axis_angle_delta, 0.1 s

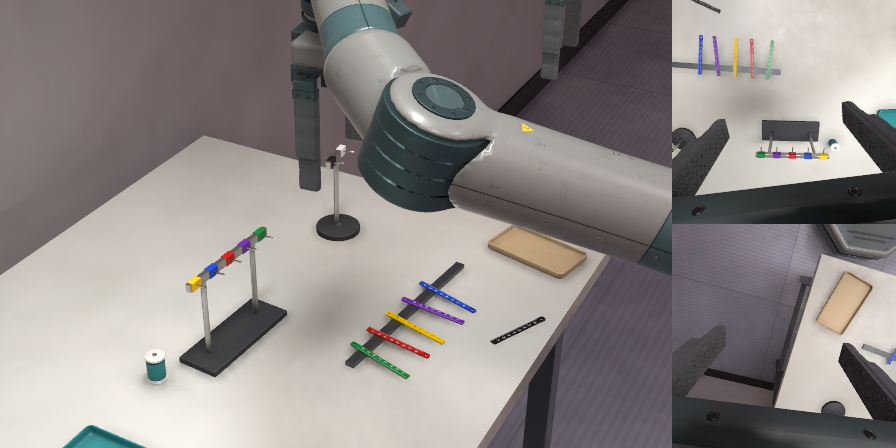R 500 -399 278, 0 0 -100, 0 100 0, 128. L 658 123 330, 0 0 -100, 0 100 0, 128. Camera 175 1225 969, 34 -78 -52, -92 -39 -1

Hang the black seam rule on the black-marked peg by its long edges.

right position: 0.0 0.0 0.0
left position: -0.1 0.0 0.0
